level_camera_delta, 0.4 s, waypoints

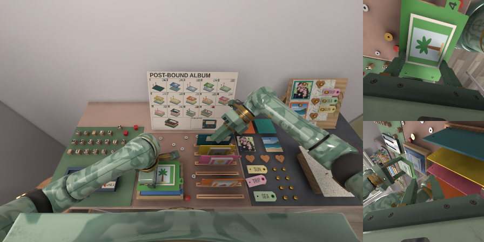R 134 510 282, -67 65 -36, 64 75 17, 29. L -104 571 165, -1 100 0, 1 0 -100, 75. Base. Head 0 54. Camera 1473, 0 81 58, 100 0 0

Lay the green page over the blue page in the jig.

R523507534506510466500 L500519499500500500485 E501500
